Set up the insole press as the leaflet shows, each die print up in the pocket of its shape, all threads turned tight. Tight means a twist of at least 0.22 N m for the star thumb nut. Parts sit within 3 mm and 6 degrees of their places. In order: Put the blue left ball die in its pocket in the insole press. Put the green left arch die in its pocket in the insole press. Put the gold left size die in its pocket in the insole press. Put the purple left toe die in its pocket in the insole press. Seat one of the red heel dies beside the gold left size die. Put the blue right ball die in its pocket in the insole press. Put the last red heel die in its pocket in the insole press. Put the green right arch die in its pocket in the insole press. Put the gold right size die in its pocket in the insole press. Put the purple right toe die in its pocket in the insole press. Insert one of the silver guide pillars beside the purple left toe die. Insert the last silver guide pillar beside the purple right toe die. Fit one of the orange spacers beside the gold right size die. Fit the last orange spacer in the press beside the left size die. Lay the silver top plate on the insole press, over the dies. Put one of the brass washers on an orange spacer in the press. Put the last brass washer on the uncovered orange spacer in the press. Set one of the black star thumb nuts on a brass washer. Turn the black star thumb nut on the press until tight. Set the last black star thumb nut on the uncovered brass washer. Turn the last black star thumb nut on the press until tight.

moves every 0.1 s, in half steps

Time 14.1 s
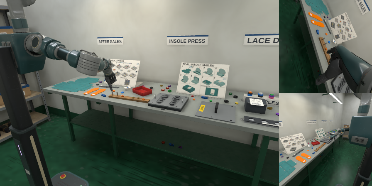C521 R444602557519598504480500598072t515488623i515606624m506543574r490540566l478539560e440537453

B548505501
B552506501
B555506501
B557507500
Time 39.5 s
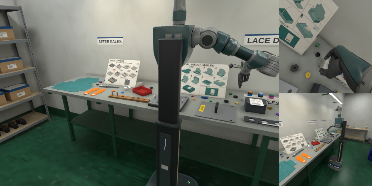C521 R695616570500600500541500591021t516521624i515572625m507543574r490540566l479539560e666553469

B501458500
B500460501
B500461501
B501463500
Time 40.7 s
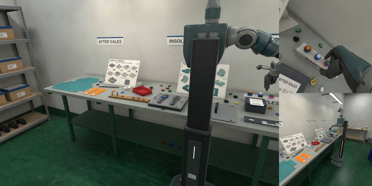C521 R732616551500600500541500591021t516521624i515572625m507543574r490540566l479539560e705553450

B500480501
B500482500
B500484500
B500485500
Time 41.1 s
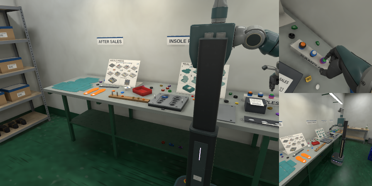C521 R738616548500600500541500591021t516521624i515572625m507543574r490540566l479539560e712553446

B500488500
B500490500
B501492500
B500494501
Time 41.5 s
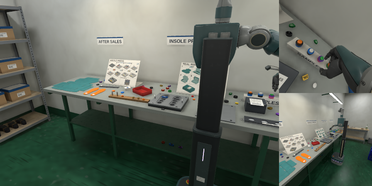C521 R742616546500600500541500591021t516521624i515572625m507543574r490540566l479539560e716553444

B500497500
hold
hold
hold
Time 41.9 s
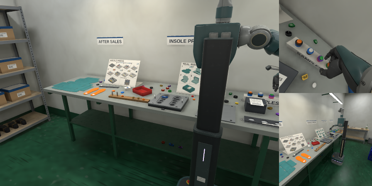C521 R742616546500600500541500591021t516521624i515572625m507543574r490540566l479539560e716553444

hold
R498498502
R500496518500492500500
R499492543498484498500
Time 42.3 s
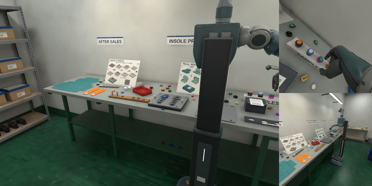C521 R743615548500600500538500593021t516521624i515572625m507543574r490540566l479539560e717554445

R495496579498472491500
R487502606497462485500
R473504621498456483500
R459506622498454481500
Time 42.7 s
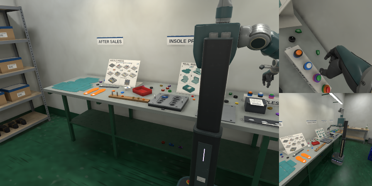C521 R740616571509600499511500599021t516521624i515572625m507543574r490540566l479539560e716563464

R446508615500454482500
R437512611502454482500
R430516605503456484500
R424522602503454484500
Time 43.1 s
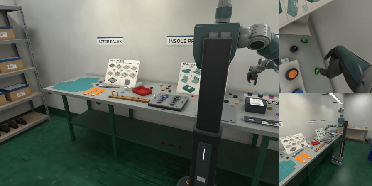C521 R728619595521598505478500597021t516521624i515572625m507543574r490540566l479539560e711567487

R420528595505450485500
R414532584507446485500
R413536559507442485500
R417538535509440486500
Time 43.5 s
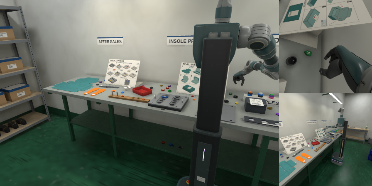C521 R713626611526595516446500584021t516521624i515572625m507543574r490540566l479539560e703569504

R431540514508446490500
R447542499507456495500
R464538494503470497500
R479534495500482498500
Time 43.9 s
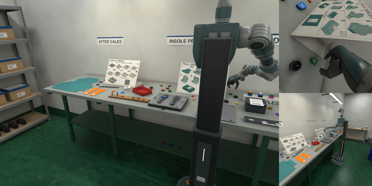C521 R701635613523593529421500561021t516521624i515572625m507543574r490540566l479539560e698572507

R488518497500492500500
R497506497
hold
hold
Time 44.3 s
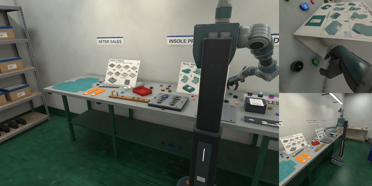C521 R700637612522593530420500560021t516521624i515572625m507543574r490540566l479539560e696572508

R495510497500492500500
R491522496500486500500
R490528498500488498500
R495528497500494498500
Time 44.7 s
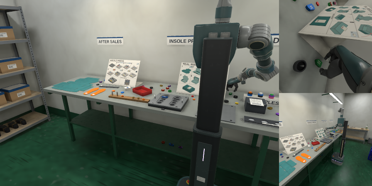C521 R699642612520593532415500553021t516521624i515572625m507543574r490540566l479539560e694573510

R497528497
R497524497
R497514497
hold
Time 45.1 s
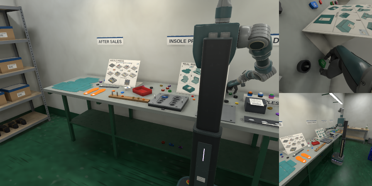C521 R699646612520593532415500553021t516521624i515572625m507543574r490540566l479539560e692573512

hold
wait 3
R498500500
R498504500
R498506500
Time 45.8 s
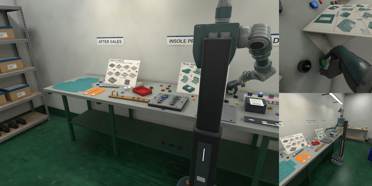C521 R699647612520593532415500553021t516521624i515572625m507543574r490540566l479539560e691573513

R496506499
R497506497
R497498497
hold
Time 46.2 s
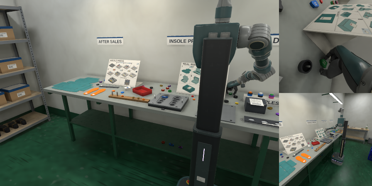C521 R699648612520593532415500553021t515521624i515572625m507543574r490540566l479539560e691574513

hold
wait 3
R498498500
R498496502500506500500
R497494505500512500500t500502500i500497500
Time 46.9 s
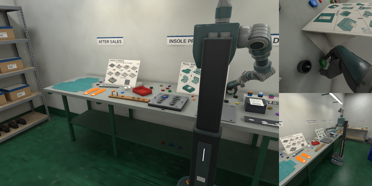C521 R699648613521593531417500556021t515521624i515572625m507543574r490540566l479539560e691574513

Rt500508500i500492500
Rt499506500
Rt500505499i501495499l500500499
Rt499500500i500498500l501500500
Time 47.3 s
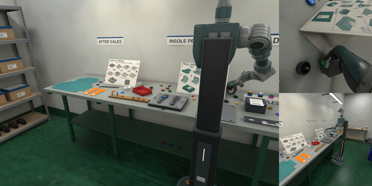C521 R699647613522593530418500558012t515528624i516565625m507543574r490540566l479539559e691574513

Rt500499500
Rt500506499i500493499m500500499r500500499l500500499
Rt501514497i502486496m500500497r500500497l500500497
R497494497t502517495i503484494
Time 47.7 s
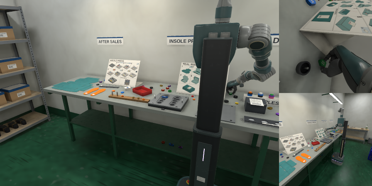C521 R699647613522593530418500558009t515529624i516563625m507543572r490540564l479539557e691574513

R499478494m500500497r500500497l501501497
R505458489t501517495i502484495m500500497r500500497
R517432477m500500497r500500497l501501498
R529414463m500500497r500500497l500500498
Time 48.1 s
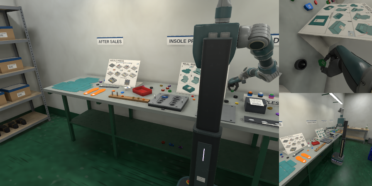C521 R702637610522593531418500558009t515529624i515563625m507543568r491540560l479540555e696573507

R541412443
R545420426500504502500t502516495m500500497r500501497l500500498
R520428416500518502500
R484436415500532502500m500500497l500501498
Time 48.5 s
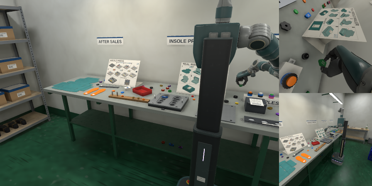C521 R709620594524593529424500565009t515529624i515563625m507543565r491541557l479540552e708570489

R435450422498544500500m500501498r499501499
R405462438498550500500
R395476465500550500500
R405486487502548500500m500501499r500502499l500501499
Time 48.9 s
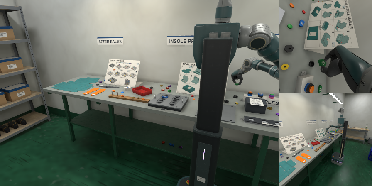C521 R692613583533593518450501587009t515529624i515563625m507544563r490542557l478541551e708573475

R420496501502544500500
R433500506502538500500
R447506507500530500500
R460508506500522500500
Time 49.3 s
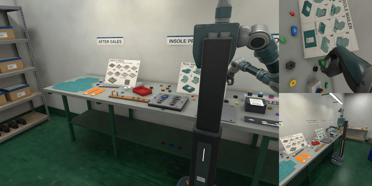C521 R679614584536593510474500597010t515529624i515563625m507545562r490543556l478542550e698583480

R477506503500512500500
hold
hold
hold
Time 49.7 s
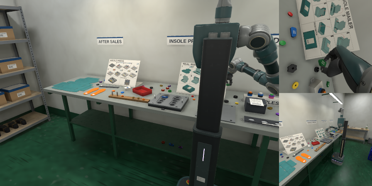C521 R678615584536593508477500597010t515529624i515563625m507545562r490543556l478542550e695585481

hold
B498503500
B494509500
B489517500
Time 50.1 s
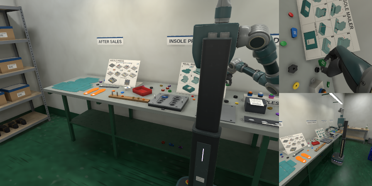C521 R676615584536593508477500597010t515529624i515563625m507545562r490543556l478542550e693585481

B484524500
B480530499
B476536499
B473541499
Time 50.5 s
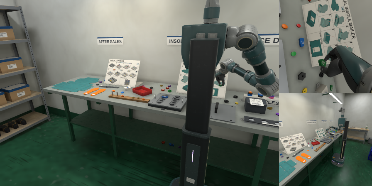C521 R659614582536593508477500597010t515529624i515563625m507545562r490543556l478542550e679585480

B470546500
B467550499
B464553499
B462556499
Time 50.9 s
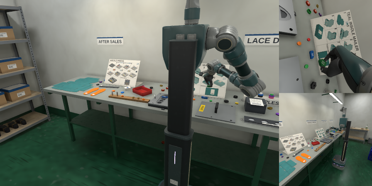C521 R638615580536593508478500597010t515529624i515563625m507545562r490543556l478542550e654585477

B461559499
B460561499
B459561499
B459561499
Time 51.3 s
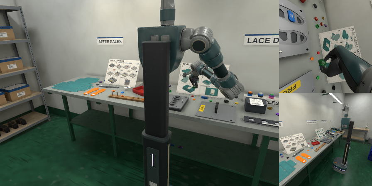C521 R604615576536593508478500598010t515529624i515563625m507545562r490543556l478542550e624585474

B460560499
B462559499
B463556499
B465553499
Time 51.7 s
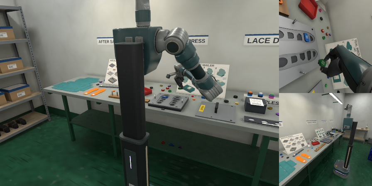C521 R575615574536593508478500598010t515529624i515563625m507545562r490543556l478542550e594585471

B467549499
B470545499
B473539499
B477534500
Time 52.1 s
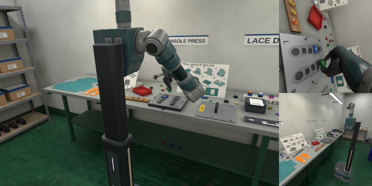C521 R553614571536593508479500598010t515529624i515563625m507545562r490543556l478542550e571585468

B482528500
B486522500
B490515500
B494509500
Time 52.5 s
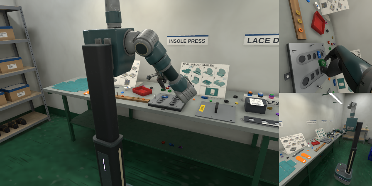C521 R543615571536593508479500598010t515529624i515563625m507545562r490543556l478542550e559585467

hold
hold
hold
hold
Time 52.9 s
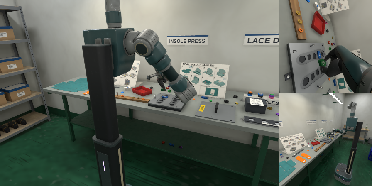C521 R543615571536593508479500598010t515529624i515563625m507545562r490543556l478542550e559585467

hold
hold
hold
hold
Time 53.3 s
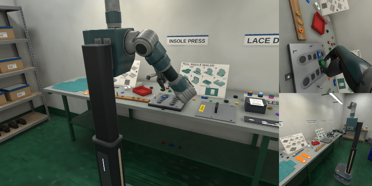C521 R543615570536593508479500598010t515529624i515563625m507545562r490543556l478542550e558585467

R494508509500512500500
R491518523500528500500
R493534543500546500500
R504544558500558498500
